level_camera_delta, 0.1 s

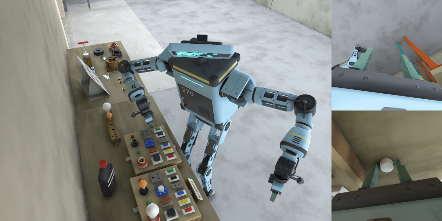R -132 1238 1364, 19 98 7, -34 -1 94, 43. L 516 1150 755, 0 100 -1, -51 0 -86, 68. Base. Camera 1258, -1 63 78, 100 2 0

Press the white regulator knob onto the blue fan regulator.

R500500500500500500460 L500500500500500500500 B500500500
